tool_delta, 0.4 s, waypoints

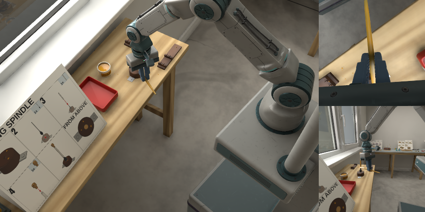R -66 1187 935, 5 99 -12, -88 -1 -47, 9. Base. Camera 1276, -1 83 56, 100 1 0

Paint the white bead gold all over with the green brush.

R499500506500500500491 B500500500
